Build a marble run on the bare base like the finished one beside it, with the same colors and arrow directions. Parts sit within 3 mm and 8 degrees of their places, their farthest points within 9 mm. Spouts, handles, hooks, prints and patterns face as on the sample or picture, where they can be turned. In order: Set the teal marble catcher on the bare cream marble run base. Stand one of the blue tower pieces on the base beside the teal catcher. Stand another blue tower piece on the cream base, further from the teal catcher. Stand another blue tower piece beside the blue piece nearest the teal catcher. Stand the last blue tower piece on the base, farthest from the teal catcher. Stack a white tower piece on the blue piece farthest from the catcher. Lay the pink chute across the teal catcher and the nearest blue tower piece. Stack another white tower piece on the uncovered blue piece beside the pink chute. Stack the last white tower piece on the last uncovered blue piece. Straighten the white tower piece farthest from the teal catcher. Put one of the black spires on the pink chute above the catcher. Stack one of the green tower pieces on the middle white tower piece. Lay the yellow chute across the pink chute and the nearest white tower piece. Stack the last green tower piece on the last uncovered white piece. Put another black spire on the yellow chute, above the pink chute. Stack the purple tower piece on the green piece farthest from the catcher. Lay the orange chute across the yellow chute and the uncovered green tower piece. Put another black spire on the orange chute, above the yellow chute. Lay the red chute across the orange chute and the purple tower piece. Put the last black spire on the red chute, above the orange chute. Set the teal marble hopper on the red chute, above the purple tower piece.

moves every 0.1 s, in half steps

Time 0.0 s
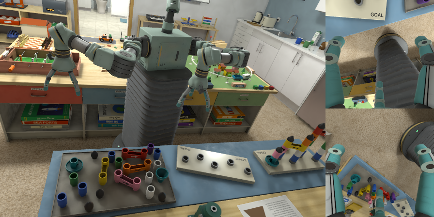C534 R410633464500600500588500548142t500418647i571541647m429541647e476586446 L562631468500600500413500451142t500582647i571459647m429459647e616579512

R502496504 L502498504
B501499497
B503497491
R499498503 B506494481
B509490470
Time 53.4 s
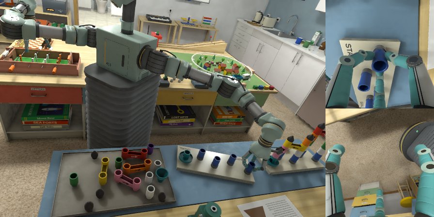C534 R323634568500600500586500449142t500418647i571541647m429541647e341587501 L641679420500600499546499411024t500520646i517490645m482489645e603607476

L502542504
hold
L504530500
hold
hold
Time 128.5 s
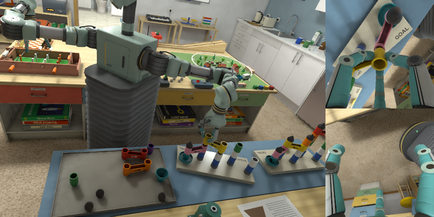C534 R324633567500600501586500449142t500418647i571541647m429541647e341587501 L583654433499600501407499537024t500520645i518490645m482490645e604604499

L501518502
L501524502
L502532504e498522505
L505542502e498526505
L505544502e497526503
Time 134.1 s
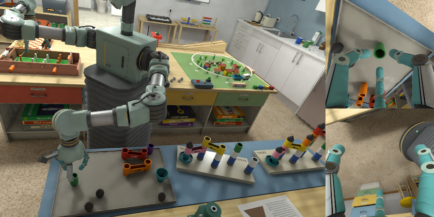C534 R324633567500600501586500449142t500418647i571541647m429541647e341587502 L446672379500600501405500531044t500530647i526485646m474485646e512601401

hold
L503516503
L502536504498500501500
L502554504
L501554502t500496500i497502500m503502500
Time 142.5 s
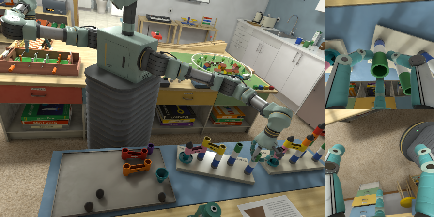C534 R324633567500600501586500449142t500418647i571541647m429541647e341587501 L641663419500600500425500434031t500524645i521489645m480489645e603605479

L497476503i502499500m498499500
L499462503t500502500i501499500m497498500
L501444502i501499500
L498426501t500502501i501498501m497498501
L483406497t500502501i502498501m498498501
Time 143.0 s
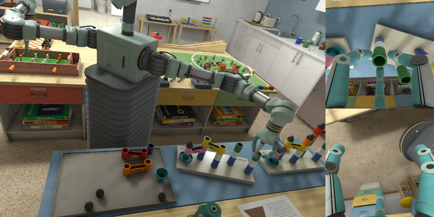C534 R324633567500600501586500449142t500418647i571541647m429541647e341587501 L641655419500600500425500434037t500527646i523488645m476487645e604600479

L460398489t500503501i502498501m498498501e500454500
L418422473i502498501e501472497
L381456459e500496496
L353486449e500512485
L342496445501500502500e497520473
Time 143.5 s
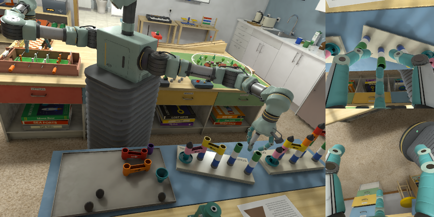C534 R324633567500600501586500449142t500418647i571541647m429541647e341587501 L623641413501600500425500434043t500530646i525485646m475486646e604595479

L342496445e493518459
L342500445e490514443
Re500502500 L343508447e484516435
L343516447e478520426
L346524448
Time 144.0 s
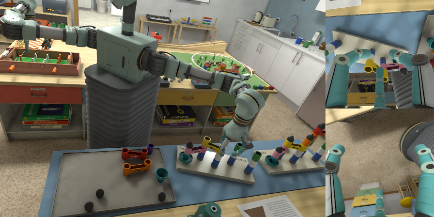C534 R324633567500600501586500449142t500418647i571541647m429541647e341587501 L590643401500600500425500434043t500530646i526485646m475486646e601599468

L348530447
L348532447
L347534445501502502500
L347532445
L347532445
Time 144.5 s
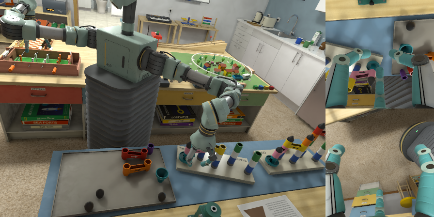C534 R324633567500600501586500449142t500418647i571541647m429541647e341587501 L557650389500600501424501435043t500530646i526485646m475486646e593599448

L346532448
L346534448
L348534449
L348534447
L348534447e383498403
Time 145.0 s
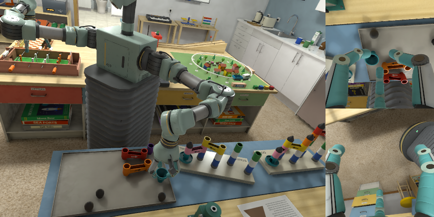C534 R324633567500600501586500449142t500418647i571541647m429541647e341587501 L525658377500600501424501435043t500530646i526485646m475486646e575597425

L348534447
L348532447
L348532447
L348532447
L353532449
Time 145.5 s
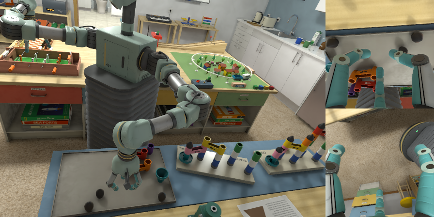C534 R324633567500600501586500449142t500418647i571541647m429541647e341587502 L492666365500600502424501435043t500530646i526485646m475486646e547598408

L366528454498502501500
L386524461
L412518469
L438512479
L465506489
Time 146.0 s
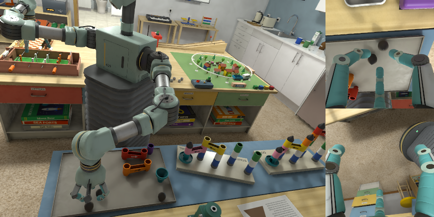C534 R324633567500600501586500449142t500418647i571541647m429541647e341587502 L468671356500600501424501435043t500530646i526485646m475486646e521602402

hold
hold
hold
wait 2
L503498501
L505498502
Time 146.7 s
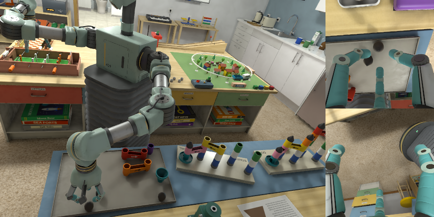C534 R324633567500600501586500449142t500418647i571541647m429541647e341587502 L466672356500600501424500436043t500530646i526485646m475486646e519602402

hold
hold
hold
hold
L504516498
L505536498
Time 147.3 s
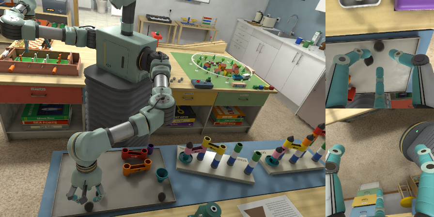C534 R324633567500600501586500449142t500418647i571541647m429541647e341587502 L467672355500600501424500435043t500530646i526485646m475486646e519603402

L504552500
L503556501
L503554501
L501552502t500496500i497502500m503501500
L501540502t500488500i490506500m509505500
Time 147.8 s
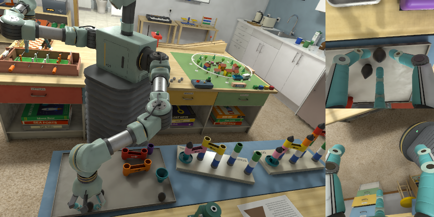C534 R324633567500600501586500449142t500418647i571541647m429541647e341587502 L467684355500600501424501435042t500529646i525486646m475486646e518609402

L501524502
L503510501t500495498i493504497m507504498
L503504503t500489494i485509491m515509492
Lt500482490i476514485m524514485
L503498503t500481490i475513485m525514485
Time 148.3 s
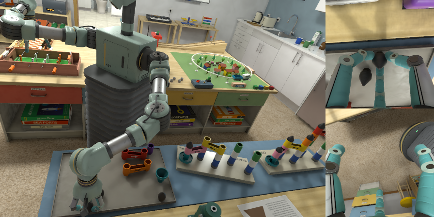C534 R324633567500600500586500449142t500418647i571541647m429541647e341587502 L467687355500600501424500436025t500520645i518490645m481490645e517612402

L506478504
L515454509t500482491
L534422522
L556408538
L585412559
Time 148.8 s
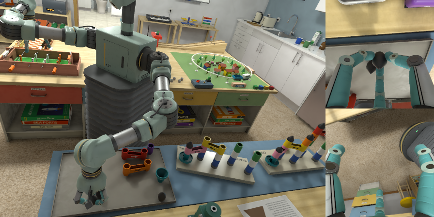C534 R324633567500600501586500449142t500418647i571541647m429541647e341587502 L471677358500600500424500436025t500520645i518490645m482490645e525605402

L607430573
L623448581
L628456586
L630460587
L628462587
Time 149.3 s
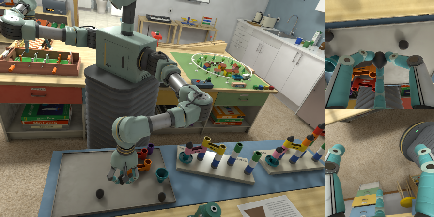C534 R324633567500600501586500449142t500418647i571541647m429541647e341587502 L496665374500600500424500436025t500520645i518490645m482490645e555598412

L629462589
L629462589
L629462589
L628462587
L628462586
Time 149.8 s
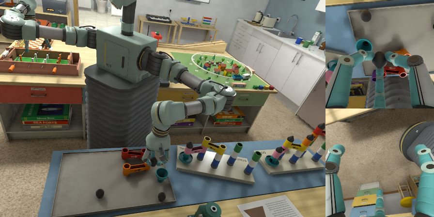C534 R324633567500600501586500449142t500418647i571541647m429541647e341587501 L523658393499600500424500436025t500520645i518490645m482490645e582597432

L628462586
L628462587
L628462587
L628462587e556518637
L628464587
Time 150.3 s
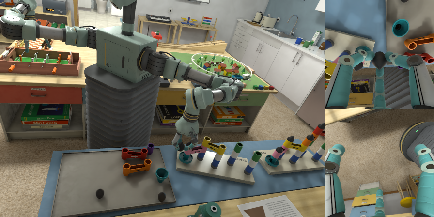C534 R324633567500600501586500449142t500418647i571541647m429541647e341587501 L551650411499600500424500436025t500520645i518490645m482490645e599600461

L626470586
L623476585
L611484578
L597488566e508488608
L573494551e504492577
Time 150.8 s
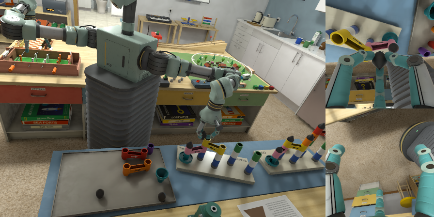C534 R324633567500600501586500449142t500418647i571541647m429541647e341587501 L575646428499600501424500436025t500520645i518490645m482490645e605599490

L554498537e499498557
L531500521
hold
hold
L501498502499500498500
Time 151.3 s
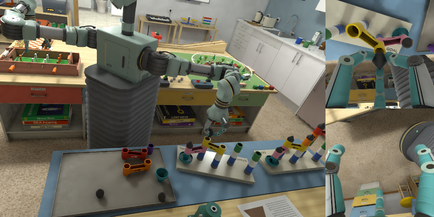C534 R324633567500600501586500449142t500418647i571541647m429541647e341587501 L583646433500600501423500436025t500520645i518490645m482490645e605599498

hold
hold
L500510504t500479489i472514483m528516481
L500522504t500477488i470515480m530518479
L500526504m531518478
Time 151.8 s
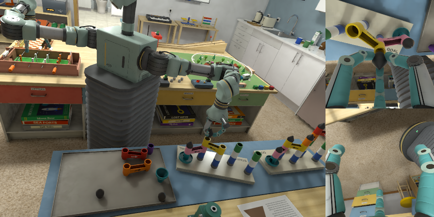C534 R324633567500600501586500449142t500418647i571541647m429541647e341587501 L583647433500600500424501436024t500520645i518490645m482490645e605599498

L500520504
L500516504
L499516503
L501524502
L501532502
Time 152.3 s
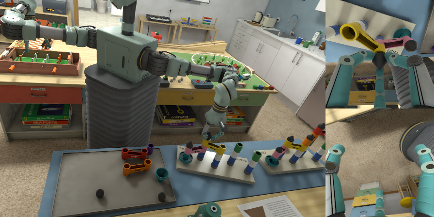C534 R324633567500600501586500449142t500418647i571541647m429541647e341587501 L582652433500600500423500436024t500519645i518490645m482490645e604601499

L503538503e498524501
L503538503e498524501
L504536505t500477487i470517479m530517479e498520501
Le499516503
hold
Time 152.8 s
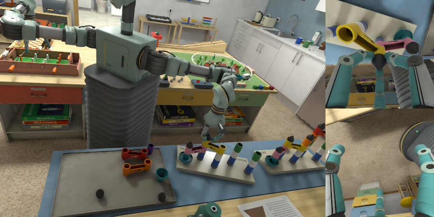C534 R323634568500600500586500449142t500418647i571541647m429541647e341587501 L582654433501600499424500436024t500519644i518490644m482489644e604604499

hold
hold
L502520504t500482492i476513487m523513488
L499510503t500494498i491505497m509505497
L499508503t500501500i500500501m500500501
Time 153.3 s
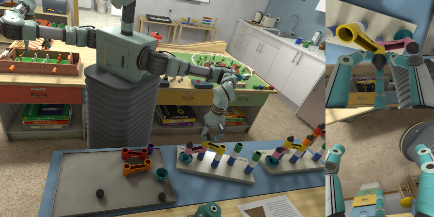C534 R324633567500600500586500449142t500418647i571541647m429541647e341587501 L582655433501600500424500435025t500520645i519490644m482489644e604604499

L501506502t500502500i501499500m499499500
Lt500503500i502499500m498499500
L502490504t500503499m498499499
L500460504t500502500i501499500
L499432503t500501500e502470495
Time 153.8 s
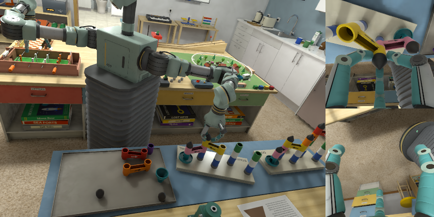C534 R324633567500600501586500449142t500418647i571541647m429541647e341587501 L583653433500600500424500436032t500524644i521488645m479488644e604603499

L499438503m501500500
Lt500503501i503498501m498499502
L501490502t500505501i504498501m497498502
Lt500505502i504497501m496498502
hold
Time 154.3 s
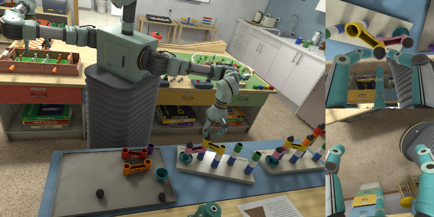C534 R324633567500600501586500449142t500418647i571541647m429541647e341587501 L582647433500600500424500436041t500529646i525486646m476486646e605599498

L501496502t500502501m498499501
R499490503 L499490503i501499501
R499478503e501478497 L499476503e498482496
R501460502e502460499 L499460503m499500500e498464496
R501444502e502446499 L501442502e501446497
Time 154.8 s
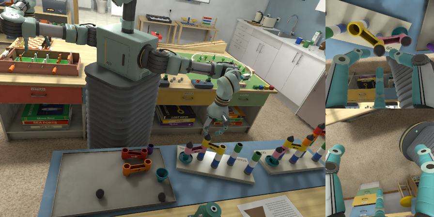C534 R324629567500600501586500449142t500418647i571541647m429541647e341584501 L582642433500600500423500436044t500530647i526485647m474485646e605597498

R501440502e502446499 L501440502e501444497
R501446502e500450500 L501446502e501448497
R501448502e500450500 L501448502e501450497
R501446502e500448500 L501446502e501446497
R501446502e500448500 L501444502e499446498
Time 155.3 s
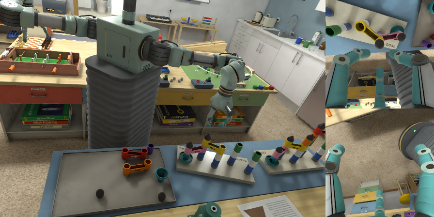C534 R324617567500600501586500449142t500418647i571541647m429541647e341572501 L582630433500600500423500436044t500530647i526485647m474485646e605585498

R499446503e500448500 L501444502e499446498
R499448503e500450500 L501446502e499448498
R499450503e500452500 L501450502e499450498
R501452502e500454500 L501452502e499452498
R501456502e499458498 L501456502e499456498
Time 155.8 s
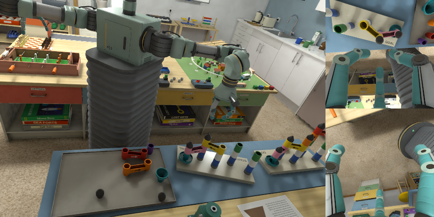C534 R324607567500600501586500449142t500418647i571541647m429541647e341561501 L582620433500600500423500436044t500530647i526485647m474485646e605574498

R501468502e499470498 L501468502e500464500
hold
hold
R502498504
hold
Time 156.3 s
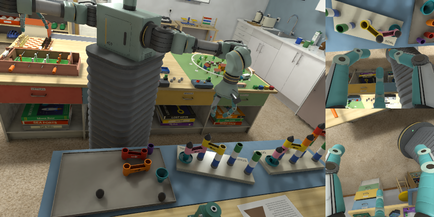C534 R324604567500600501586500449142t500418647i571541647m429541647e341558501 L582617433500600500424500436044t500530647i526485647m474485646e605569498

hold
hold
L484510489500502500500
L468528473500506500500
L441554452500512500500
L421572441500518500500e494538408
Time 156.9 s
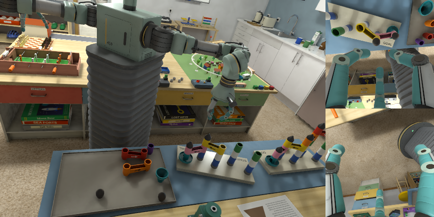C534 R324603567500600501586500449142t500418647i571541647m429541647e341557501 L578621429500600501422501438044t500530647i526485647m474485646e605571493

L399588440500526500500
L384592446498532501500
L374598462498536501500
L368598480499536503500e474512387
L367598502499536503500
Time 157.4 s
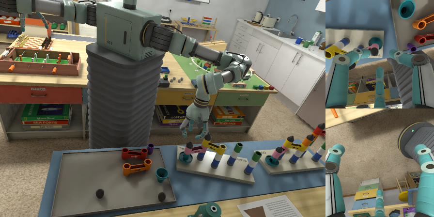C534 R324603567500600501586500449142t500418647i571541647m429541647e341557501 L554642418501600501410501457044t500530647i526485647m474485646e601576469

L369596521499534503500e456482375
L374594541498532501500e444466363
L381594557499530503500
L394588567501524502500
L413576565502518504500e423516394
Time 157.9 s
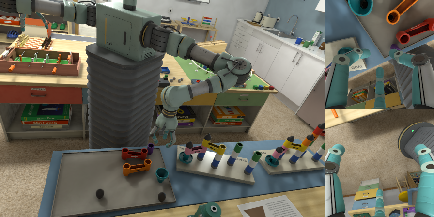C534 R324603567500600501586500449142t500418647i571541647m429541647e341557501 L528662425501600500402501479044t500530647i526485647m474485646e589572441

L436558557501512502500e435530422
L456542544e455528448
L475522528499504503500
hold
hold
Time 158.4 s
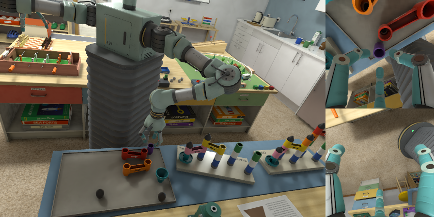C534 R324603567500600501586500449142t500418647i571541647m429541647e341557502 L518671433500600500401500484044t500530647i526485647m474485646e579577430

hold
hold
L502518499
L504538498499500498500
L504556498
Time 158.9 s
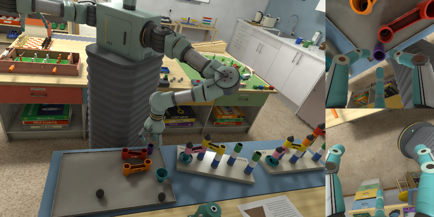C534 R324603567500600501586500449142t500418647i571541647m429541647e341557501 L518675433500600500401500485044t500530647i526485647m474485646e578578429

L503556501t500496500i496502500m503502500
L501544502t500488500i489506500m510506500
L501526502
L501512502t500495498i493505497m507504498
Lt500489494i485509491m515508492
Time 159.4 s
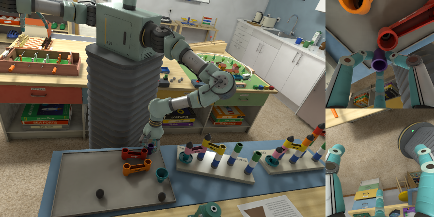C534 R324603567500600501586500449142t500418647i571541647m429541647e341557501 L519683433501600500401501485027t500521646i519489647m481489646e574582426

Lt500482490i476514484m524513485
L501496502t500480491i475514485m525514485
L503474501t500481491
L505448498
L528420485500498500500i475514485
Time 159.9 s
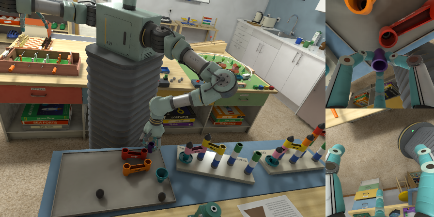C534 R324603567500600501586500449142t500418647i571541647m429541647e341557501 L519678433501600500401501485025t500520645i518490646m482490645e576581427

L555404471500496500500
L586398457500492500500
L607400450500490500500
L621402447500488500500
L626404449500488500500
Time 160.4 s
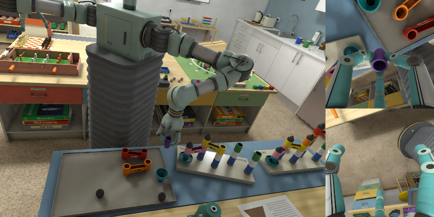C534 R324603567500600500586500449142t500418647i571541647m429541647e341557502 L539658423500600500402500478025t500520645i518490646m482490645e594571450

L630406453500486500500
L634414458500484500500
L644432465500482500500e525486585
L653454470499482498500e519488573
L660472475499482498500e513494558
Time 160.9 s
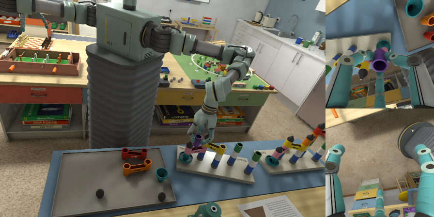C534 R324603567500600501586500449142t500418647i571541647m429541647e341557501 L565643415500600500406500467025t500520645i518490646m482490645e602567472

L664482480499482498500e508492542
L667488487499482498500e506492532
L666492494499482498500e503494523
L665494503499482498500e502492514
L666496510499484498500e501494506
